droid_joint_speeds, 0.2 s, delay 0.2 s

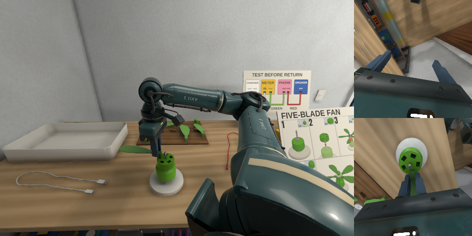R joints 121 78 -104 119 -77 102 -159, 356 -350 133, 0 -2 -100, -36 93 -2, 14. L joints 138 29 -119 76 -50 98 -141, 485 191 287, 0 0 -100, 0 100 0, 110. Torso joints 265. Base. Head -55 24. Camera 82 -76 427, 52 -75 -41, -82 -57 0

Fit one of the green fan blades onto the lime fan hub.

[-0.06, 0.02, -0.03, 0.03, -0.05, -0.07, 0.00, 1.00, 0.00, 0.00, 0.00, 0.00, 0.00, 0.00, 0.00, 0.00, 0.000, 0.000, 0.000, 0.00, 0.00, 0.00]
